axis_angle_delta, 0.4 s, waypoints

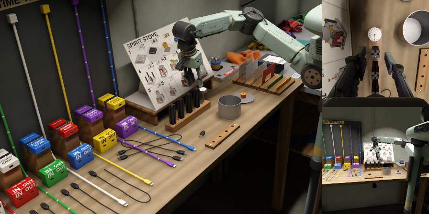R 571 357 1012, 4 -24 -97, -98 -17 0, 38. Base. Camera -483 1326 1703, 70 -52 -49, -63 -78 -8

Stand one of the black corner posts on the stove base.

position: 0.0 -0.2 -3.1
base: 0.0 0.0 0.0
